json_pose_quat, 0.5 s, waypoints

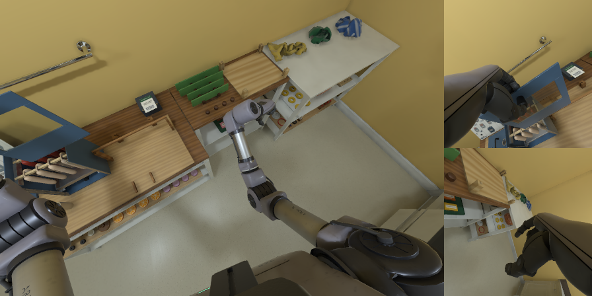R 520 -350 226, -22 -42 -88, 72 -68 14, 40, tips 15 9 124, 24 84 126, 5 44 74, -11 40 66, -27 38 59. L 603 492 527, 4 -3 -100, -98 -21 -4, 21, tips 15 -29 124, 22 -65 125, 5 -65 125, -12 -42 56, -28 -40 51. Base. Camera 213 -19 838, 34 -12 -93, -33 -94 0
{"right": {"position": [0.520, -0.350, 0.226], "rotation": [0.157, 0.897, 0.367, -0.190], "gripper": 0.040, "thumb": [0.015, 0.009, 0.124], "index": [0.024, 0.084, 0.126], "middle": [0.005, 0.044, 0.074], "ring": [-0.011, 0.040, 0.066], "little": [-0.027, 0.038, 0.059]}, "left": {"position": [0.603, 0.492, 0.527], "rotation": [0.003, -0.779, 0.627, -0.025], "gripper": 0.021, "thumb": [0.015, -0.029, 0.124], "index": [0.022, -0.065, 0.125], "middle": [0.005, -0.065, 0.125], "ring": [-0.012, -0.042, 0.056], "little": [-0.028, -0.040, 0.051]}, "base": [0.000, 0.000, 0.000]}

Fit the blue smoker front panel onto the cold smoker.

{"right": {"position": [0.521, -0.349, 0.226], "rotation": [0.158, 0.897, 0.367, -0.190], "thumb": [0.015, 0.008, 0.124], "index": [0.023, 0.083, 0.126], "middle": [0.005, 0.043, 0.074]}, "left": {"position": [0.544, 0.619, 0.515], "rotation": [-0.001, -0.779, 0.627, -0.026], "gripper": 0.006, "thumb": [0.019, -0.061, 0.110], "index": [0.021, -0.047, 0.119], "middle": [0.005, -0.048, 0.117], "little": [-0.027, -0.040, 0.051]}}
